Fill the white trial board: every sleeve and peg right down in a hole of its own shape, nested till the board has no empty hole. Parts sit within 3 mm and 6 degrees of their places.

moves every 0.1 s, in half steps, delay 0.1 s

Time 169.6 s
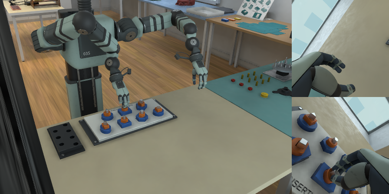C529 R473656513503600496545495411005t511530604i520547605m505548605r492534549e435560510 L561640537500600500457500590038t513486605i520435605m505435605r492466555e538579626

hold
Rt500503499i500499499m500499499
R497498501t500499500i500499500m500499500
Ri500501500m500501500
hold
Rt500499500i500502500m500502500
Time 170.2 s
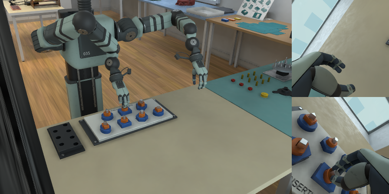C529 R473655513503600496545495411007t511528604i520548606m505548605r492534549e435560510 L561640537500600500457500590038t513486605i520435605m505435605r492466555e538579626

hold
R497494501t500495500i500505500m500505500
R497488501t501492500i500509500m500509500r500500503
R498474499t501489500i500512500m500511500r500499504e490476507
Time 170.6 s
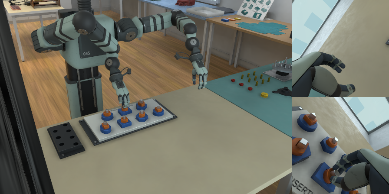C529 R473655513503600496545495411012t511527604i520550605m505551605r492534549e435559510 L561640537500600500457500590038t513486605i520435605m505435605r492466555e538579626

R498460499t501488500i500512500m500511500r500499504e482460510
R496436500t501492500m500508500r500500503e470444513
R496418500e458436510
R497414501t500499500e452430518
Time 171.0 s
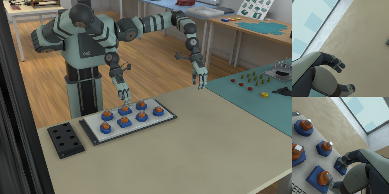C529 R473647513503600496545495411038t512514604i520564606m505564605r492533554e431552512 L561640537500600500457500590038t513486605i520435605m505435605r492466555e538579626

R497426501r500500501e456440520
R498440499
R498456499
R498476499
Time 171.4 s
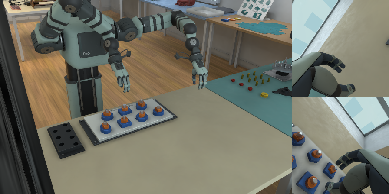C529 R473631513504600496545495411040t513513604i520565605m505566605r492534555e422539515 L561640537500600500457500590038t513486605i520435605m505435605r492466555e538579626

hold
hold
hold
hold
